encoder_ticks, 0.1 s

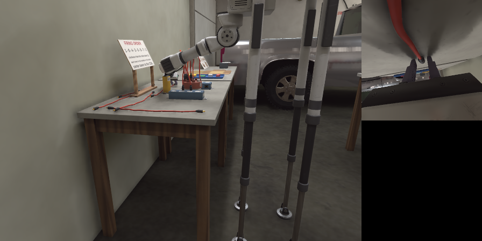R joints 2 67 86 70 -91 -41 -149, 701 -547 817, -4 -75 -66, 100 -5 -1, 28. Torso joints 663. Base. Camera 151 1243 1102, 26 -92 -31, -96 -26 -3
2073,2813,3030,2846,1014,1580,358,28,663,0,0,2048

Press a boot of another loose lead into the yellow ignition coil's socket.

2073,2813,3030,2847,1014,1579,358,0,663,0,0,2048
